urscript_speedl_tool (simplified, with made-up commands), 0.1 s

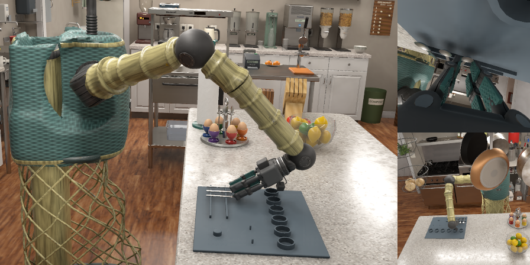R 150 616 1488, -85 52 2, -2 0 -100, 21. Base. Camera 665, 1 28 96, 100 -4 0

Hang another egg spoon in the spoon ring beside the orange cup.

speedl(in_tool([-0.067, -0.017, -0.048, -0.08, 0.01, -0.05]), a=5)
rq_move(227)
set_base([0.000, 0.000, 0.00])
